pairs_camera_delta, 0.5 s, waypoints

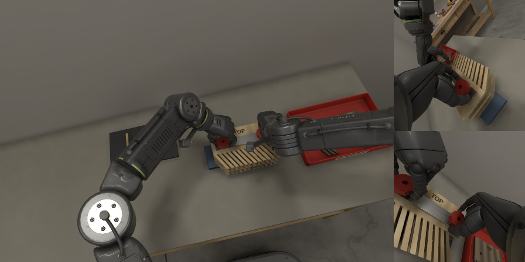R 194 5 748, 11 43 89, -10 -89 44, 22, tips 14 16 105, 13 63 105, 6 38 53, -8 36 47, -18 35 43. L 78 32 750, 10 43 90, -99 -2 13, 23, tips 14 -16 104, 13 -64 105, 5 -38 53, -8 -34 48, -18 -34 44. Base. Camera 814, -11 -43 -90

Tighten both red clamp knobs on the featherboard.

R: position x=+1 y=+1 z=-1 rotation rx=-6.2 ry=-25.5 rz=-53.2 grip=+4 thumb thumb_x=+0 thumb_y=-3 thumb_z=+0 index index_x=+0 index_y=+2 index_z=+0 middle middle_x=+0 middle_y=-1 middle_z=+3 ring ring_x=+0 ring_y=+0 ring_z=+1 little little_x=+0 little_y=-1 little_z=+2 | L: position x=+2 y=+1 z=-1 rotation rx=-6.4 ry=-24.8 rz=-53.2 grip=+4 thumb thumb_x=-1 thumb_y=+3 thumb_z=+0 index index_x=+0 index_y=-2 index_z=+0 middle middle_x=+0 middle_y=+1 middle_z=+6 ring ring_x=+0 ring_y=+0 ring_z=+3 little little_x=+1 little_y=+2 little_z=+2 | base forward=+0 left=+0 turn_left=+0.0
